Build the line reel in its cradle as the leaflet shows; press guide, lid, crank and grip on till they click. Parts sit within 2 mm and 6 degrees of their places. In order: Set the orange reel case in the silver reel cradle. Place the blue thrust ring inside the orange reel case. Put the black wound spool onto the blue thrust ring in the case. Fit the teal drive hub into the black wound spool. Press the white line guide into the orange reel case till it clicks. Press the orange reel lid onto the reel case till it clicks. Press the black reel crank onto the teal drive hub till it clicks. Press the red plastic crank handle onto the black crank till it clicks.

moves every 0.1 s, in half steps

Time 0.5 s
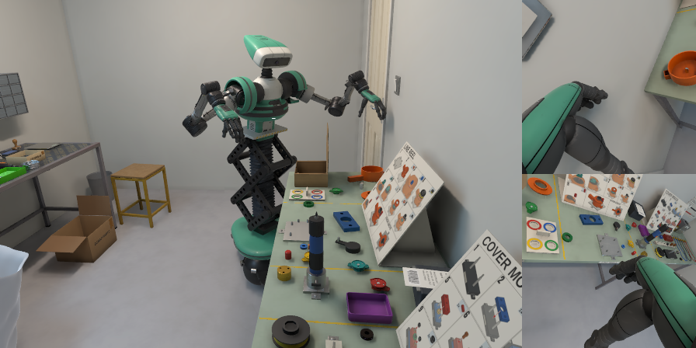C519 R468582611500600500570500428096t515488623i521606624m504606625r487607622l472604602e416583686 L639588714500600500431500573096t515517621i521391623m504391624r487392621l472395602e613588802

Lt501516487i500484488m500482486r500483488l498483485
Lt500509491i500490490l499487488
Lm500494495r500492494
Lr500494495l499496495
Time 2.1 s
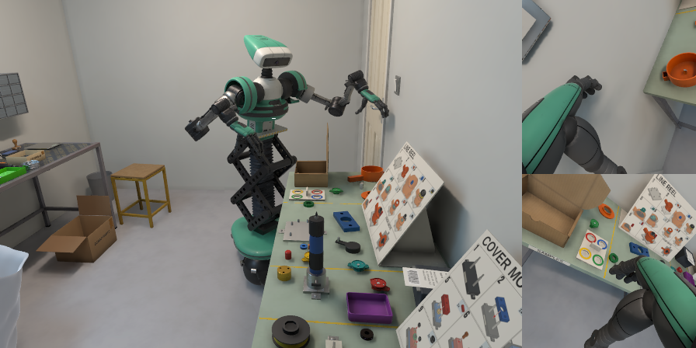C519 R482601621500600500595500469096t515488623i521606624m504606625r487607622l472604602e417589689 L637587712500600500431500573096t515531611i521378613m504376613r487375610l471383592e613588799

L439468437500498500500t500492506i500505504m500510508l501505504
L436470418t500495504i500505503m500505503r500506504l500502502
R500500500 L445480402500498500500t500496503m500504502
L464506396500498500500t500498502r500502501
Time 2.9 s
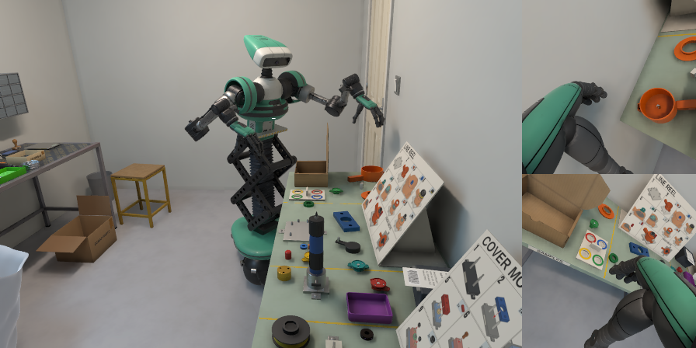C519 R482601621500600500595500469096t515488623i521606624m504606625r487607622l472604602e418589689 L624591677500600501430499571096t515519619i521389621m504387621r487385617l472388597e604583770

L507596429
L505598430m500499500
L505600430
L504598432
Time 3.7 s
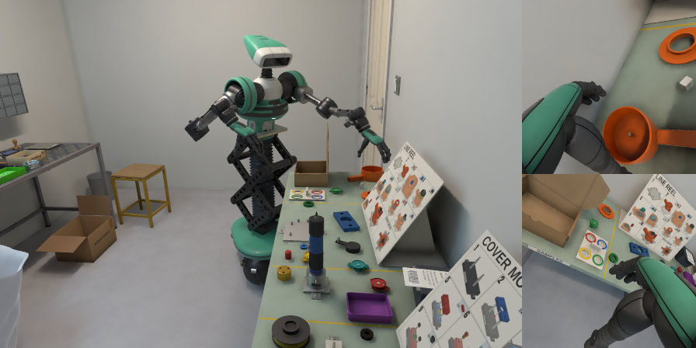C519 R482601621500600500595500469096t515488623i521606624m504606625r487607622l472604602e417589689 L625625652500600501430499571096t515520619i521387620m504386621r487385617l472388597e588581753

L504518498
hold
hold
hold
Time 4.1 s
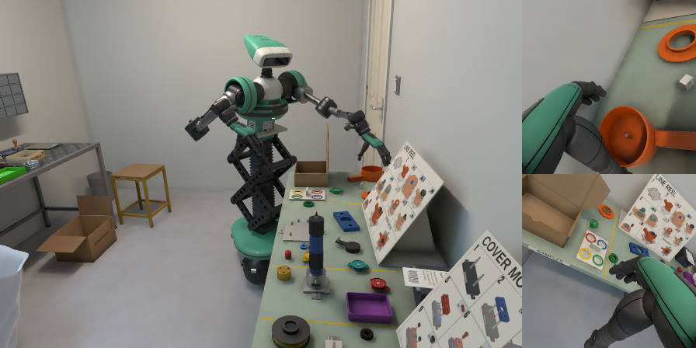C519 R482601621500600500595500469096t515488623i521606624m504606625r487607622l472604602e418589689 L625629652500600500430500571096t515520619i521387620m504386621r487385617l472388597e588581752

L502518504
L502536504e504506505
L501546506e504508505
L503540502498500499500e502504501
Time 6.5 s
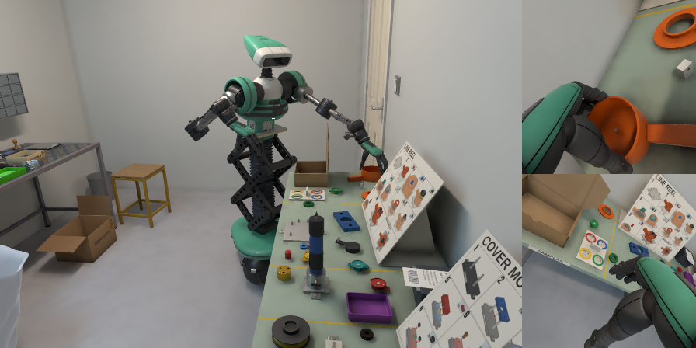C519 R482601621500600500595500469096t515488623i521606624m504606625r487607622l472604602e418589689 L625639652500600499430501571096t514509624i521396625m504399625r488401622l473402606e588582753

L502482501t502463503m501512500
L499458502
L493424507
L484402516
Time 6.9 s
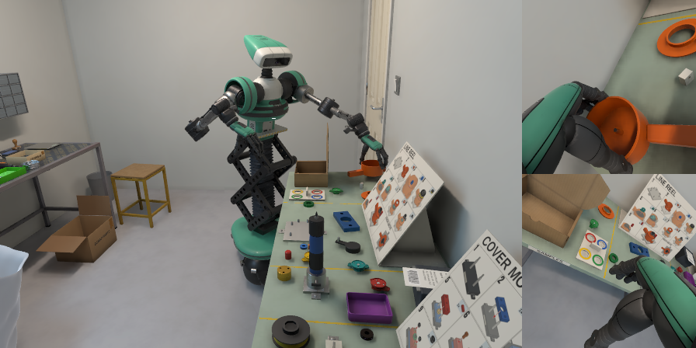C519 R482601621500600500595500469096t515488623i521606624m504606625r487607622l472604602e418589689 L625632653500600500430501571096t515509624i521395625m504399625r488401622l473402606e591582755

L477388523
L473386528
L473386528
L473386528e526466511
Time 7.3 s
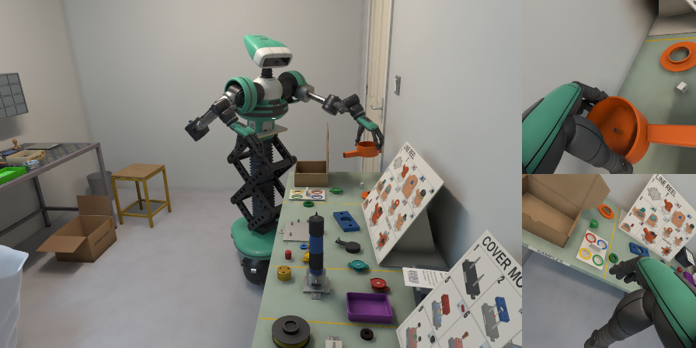C519 R482601621500600500595500469096t515488623i521606624m504606625r487607622l472604602e418589689 L619608658501600499430501571096t515509624i521395625m504399625r488401622l473402606e598579760

L471386526e521458505
L473384528e516456502
L471384526e510456497
L473386528e509454494
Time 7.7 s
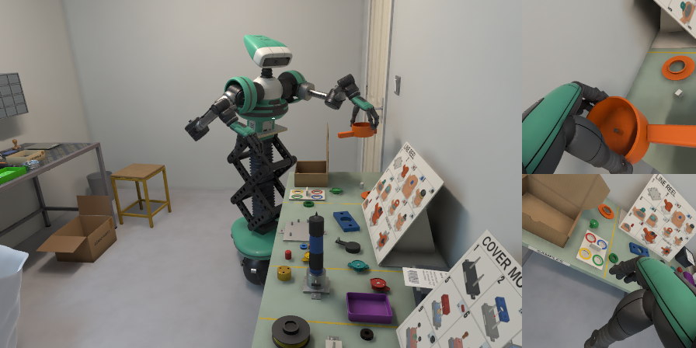C519 R482601621500600500595500469096t515488623i521606624m504606625r487607622l472604602e417589689 L614585664501600499430501571096t515509624i521395625m504399625r488401622l473402606e601571761

L471388526e508448496
L474392526t501465503e508436499
L478414521e509436504
L483444517e510450507
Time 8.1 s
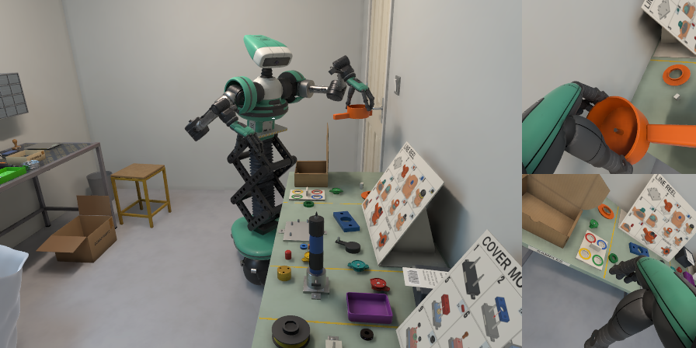C519 R482601621500600500595500469096t515488623i521606624m504606625r487607622l472604602e418589689 L609567669501600500430501571096t515509624i521395625m504399625r488401622l473402606e603560761

L490476510e507476507
Le503488502
hold
hold
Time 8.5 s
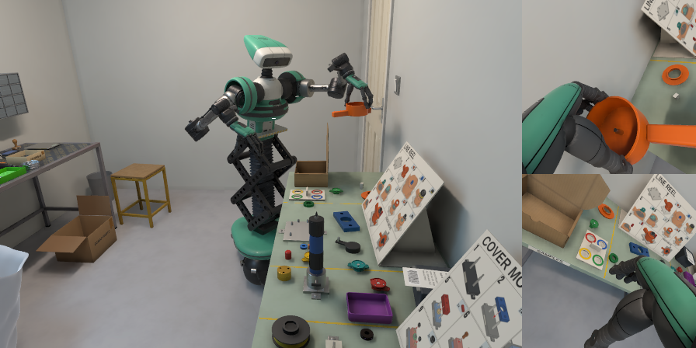C519 R482601621500600500595500469096t515488623i521606624m504606625r487607622l472604602e418590689 L608565669500600500430500571096t515509624i521395625m504399625r488401622l473402606e604556762

hold
B499498501
B494491504
B488482508
B482473511
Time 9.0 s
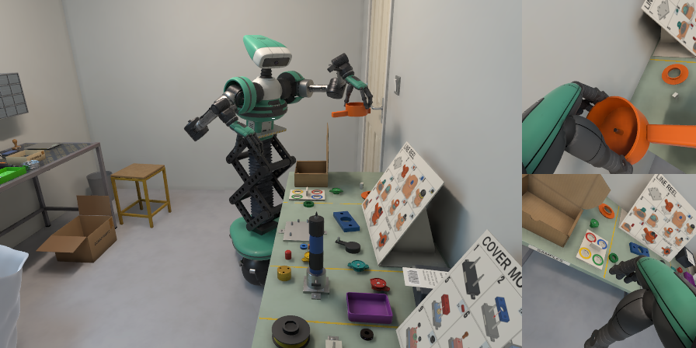C519 R481601620500600500595500470096t515488623i521606624m504606625r487607622l472604602e415590687 L607565670500600500429500570096t515509624i521395625m504399625r488401622l473402606e601556762

B479466513
B476463515
B477463515
B479468514
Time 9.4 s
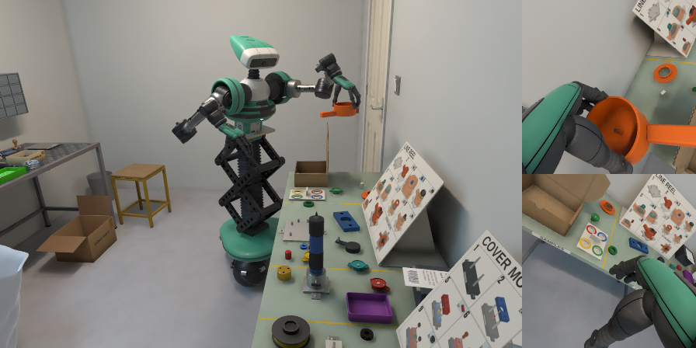C519 R470601616500600500596500473096t515488623i521606624m504606625r487607622l472604602e402589681 L593564671501600500426501568096t515509624i521395625m504399625r488401622l473402606e585556763

B484474511
B489484508
B496493503
B500497500
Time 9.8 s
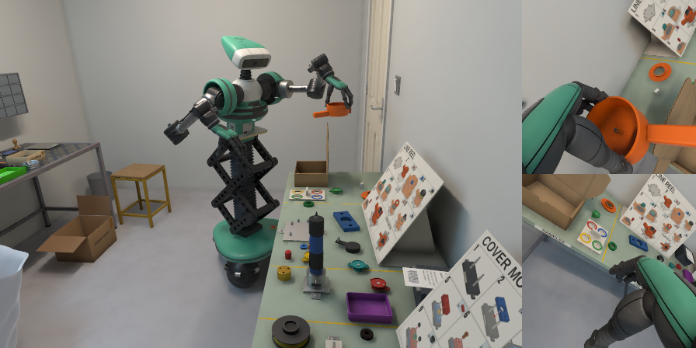C519 R464601614501600500597499476096t515488623i521606624m504606625r487607622l472604602e395590677 L586564671501600500425501566096t515509624i521395625m504399625r488401622l473402606e576556763

B504494500
B506488501
Lt501466503i498519504m501513501 B508482501
B509477500
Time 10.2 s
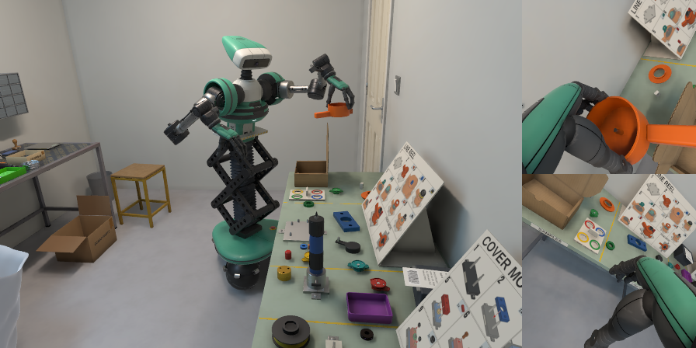C519 R465601611500600500597500476096t515488623i521606624m504606625r487607622l472604602e394590672 L587565669500600499425501566096t515509624i521395625m504399625r488401622l473402606e575556759

B512472501
B514468502
B517464502
B518460502
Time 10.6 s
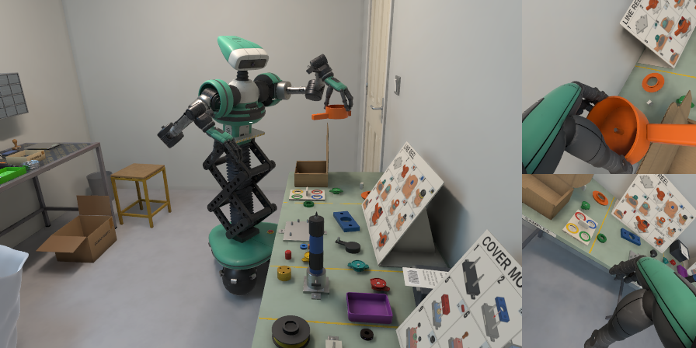C519 R461601599500600500597500476096t515488623i521606624m504606625r487607622l472604602e390590659 L583565657500600500424501566096t515509624i521396625m504398626r488401622l473402606e571556747

B520455502
B522451502
B524447502
B525444503
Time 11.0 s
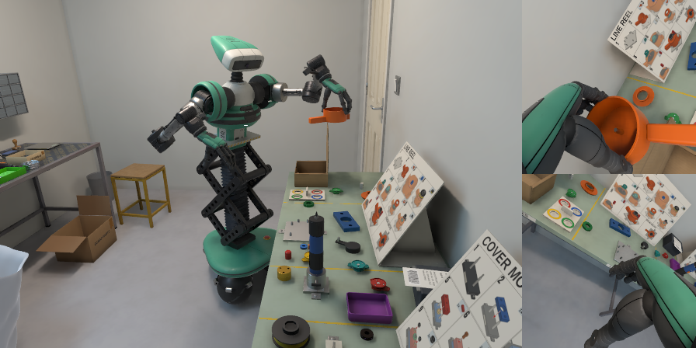C519 R455601580500600500597500477096t515488623i521606624m504606625r487607622l472604602e385590639 L577564638500600500424501565096t515509624i521396625m504398626r488401622l473402606e565556727

B526441503
B528438503
B530436503
B531433503
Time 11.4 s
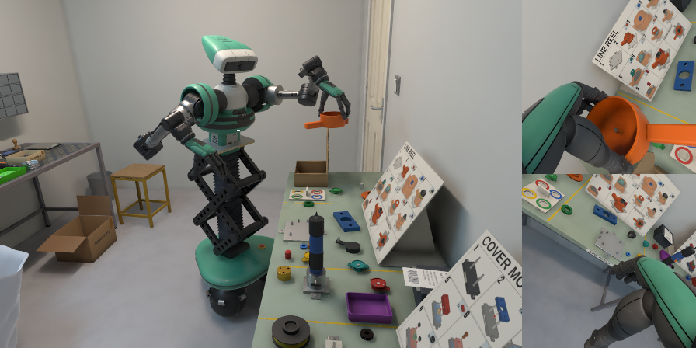C519 R448601551500600500597500477096t515488623i521606624m504606625r487607622l472604602e377590612 L569564611500600500423501564096t515509624i521396625m504398626r488401622l473402606e557556702

B531431503
B532429503
B532428504
B533427504
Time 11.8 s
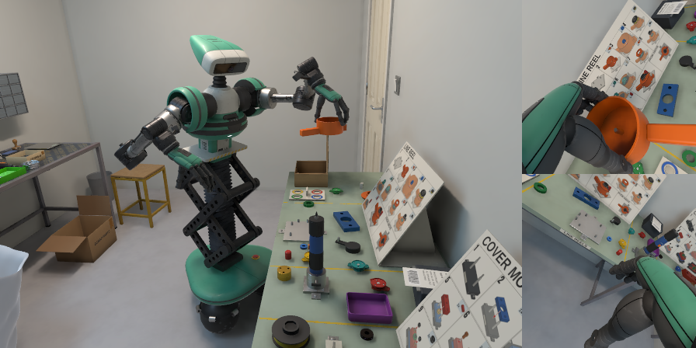C519 R441601521500600500598500478096t515488623i521606624m504606625r487607622l472604602e369590582 L561565582500600500423501564096t515509624i521396625m504398626r488401622l473402606e548556674

B533427504
B534426503
B533426503
B533426503
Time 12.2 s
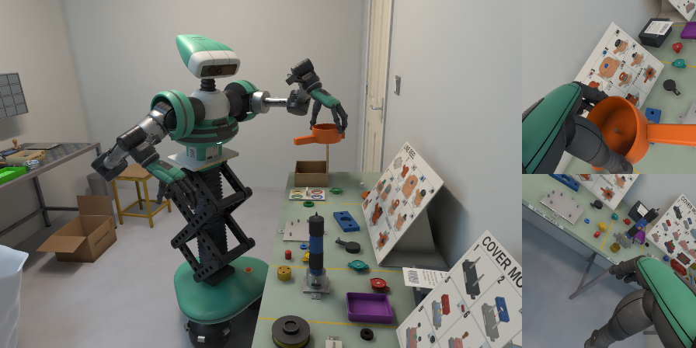C519 R433601490500600500598500479096t515488623i521606624m504606625r487607622l472604602e361590550 L553565552500600500422500563096t515509624i521396625m504398626r488401622l473402606e539556643

B533427504
B533428503
Lt500467503m501514501 B532430503
B531432503
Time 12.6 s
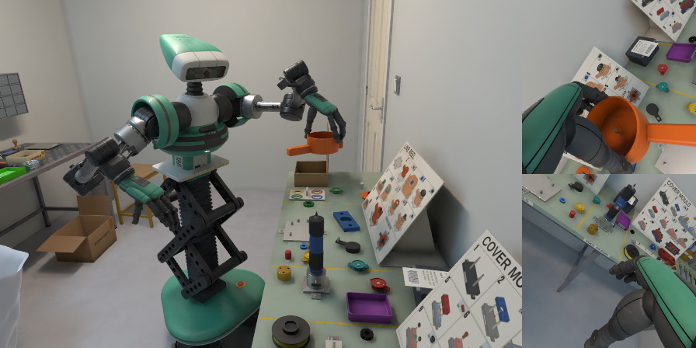C519 R426601459500600500598500480096t515488623i521606624m504606625r487607622l472604602e353590519 L545565522501600500422500562096t515509624i521396625m504398626r488401622l473402606e530556614

B530434504
B529436503
B527439503
B526442503
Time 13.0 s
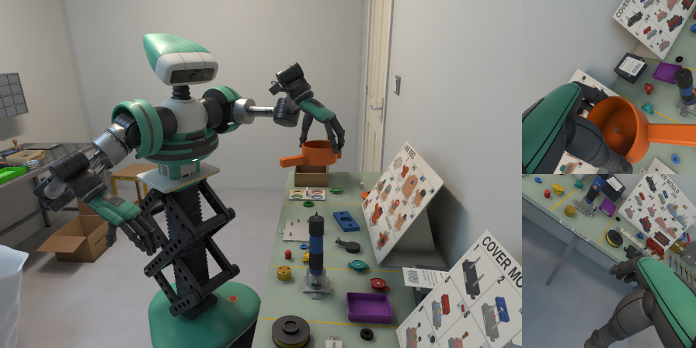C519 R420601432500600500598500481096t515488623i521606624m504606625r487607622l472604602e347589491 L539565496501600500421500562096t515509624i521396625m504399626r488401622l473402606e523556587

B525445503
B523449502
B521453502
B520457502
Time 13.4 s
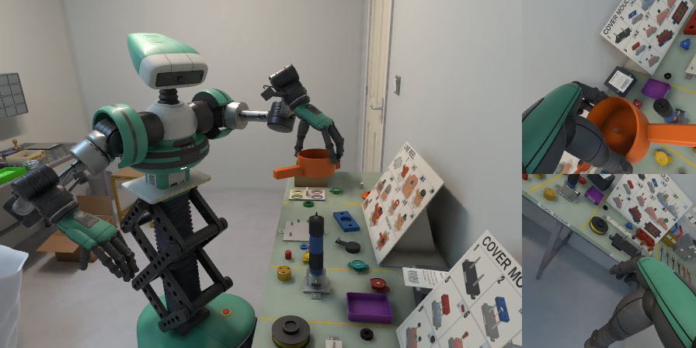C519 R415601409500600500598500482096t515488623i521606624m504606625r487607622l472604602e342590468 L533565474500600500421500561096t515509624i521396625m504399626r488401622l473402606e517556566

B518460502
B516465501
B513470501
B512475501
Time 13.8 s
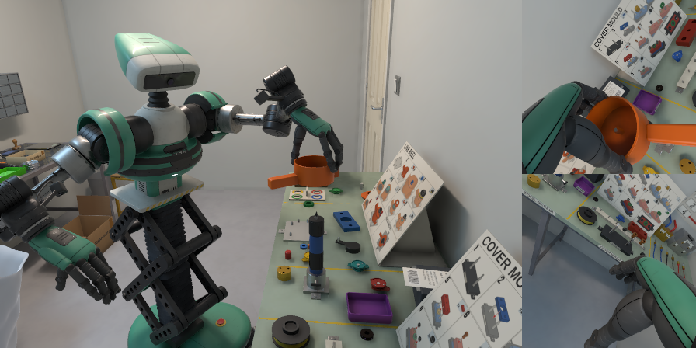C519 R412602394500600500598500482096t515488623i521606624m504606625r487607622l472604602e338590452 L530565459501600500421500561096t515509624i521396625m504399626r488401622l473402606e513556551

B509479501
B507484501
B504489501
B503494501
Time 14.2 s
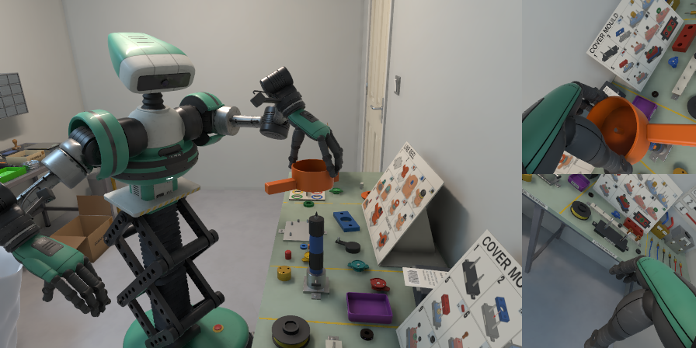C519 R410601387500600500598500482096t515488623i521606624m504606625r487607622l472604602e337590445 L528565452501600500420500560096t515509624i521396625m504399626r488401622l473402606e511556544

hold
Lt501468503
hold
hold
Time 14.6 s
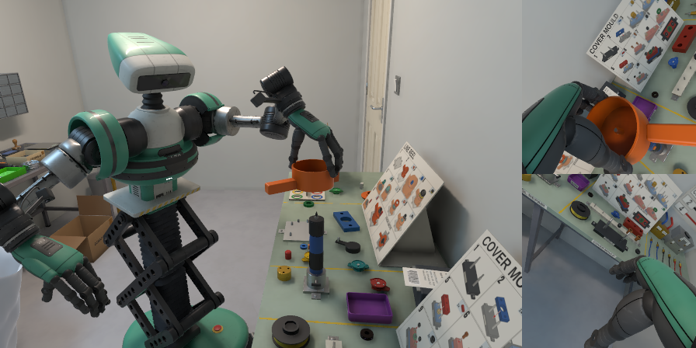C519 R411601387500600500598500483096t515488623i521606624m504606625r487607622l472604602e337590444 L528565452500600500420500560096t515509624i521396625m504399626r488401622l473402606e511556543

hold
hold
hold
hold
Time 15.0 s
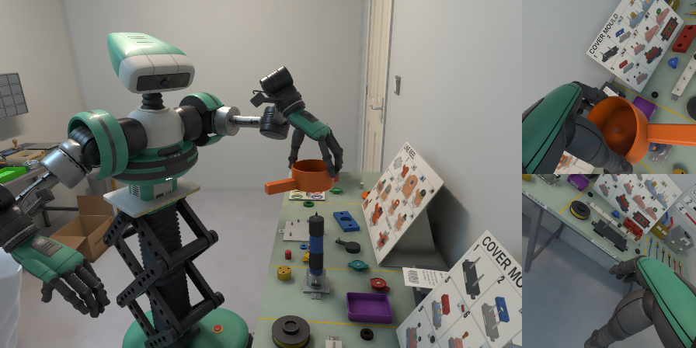C519 R410601386500600500598500483096t515488623i521606624m504606625r487607622l472604602e337590444 L528565452500600500420500560096t515509624i521396625m504399626r488401622l473402606e511556543

L500496514500510500500
L501496530500524500500
L503494551500538500500
L503496566499550502500
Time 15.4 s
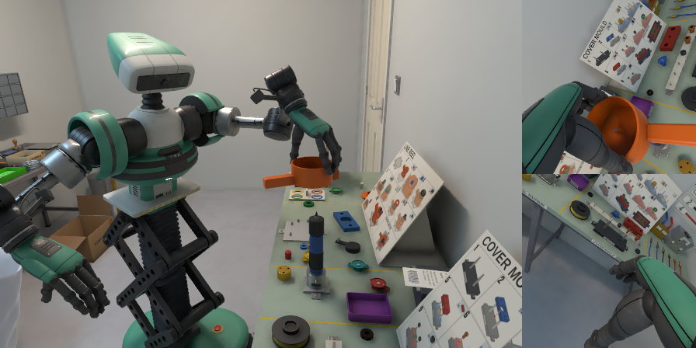C519 R410601386500600500598500483096t515488623i521606624m504606625r487607622l472604602e337590444 L528564457501600500430501571096t515509624i521396625m504399626r488401622l473402606e514559549

L502502577499558502500
L502510580502562501500
L502522580502562501500
L502534580500562503500
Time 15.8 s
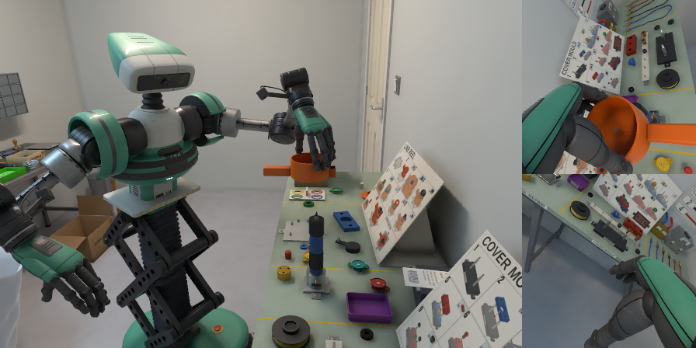C519 R410601386500600500598500483096t515488623i521606624m504606625r487607622l472604602e337590444 L529567475501600500469500595096t515509624i521396625m504399626r488401622l473402606e519566565

L502552580500562503500
L504564581502562501500
L503574578500560500500
L501580574500558503500
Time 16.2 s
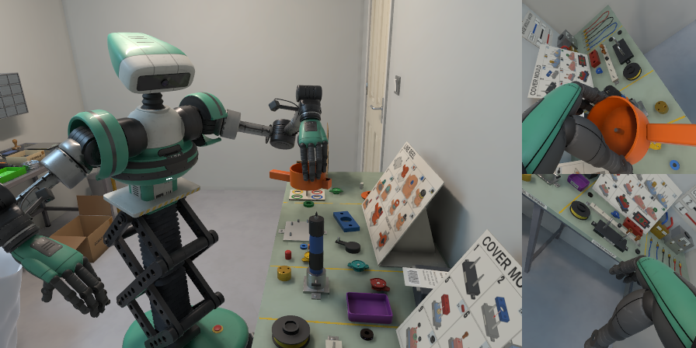C519 R411601386500600500598500483096t515488623i521606624m504606625r487607622l472604602e337590444 L530580490501600499511500599096t515509624i521396625m504399626r488401622l473402606e519575582

L501586572500558503500e486532568
L501588572502556501500
L502588573502556501500t500469503i499519504m501515501
L502586573502556501500
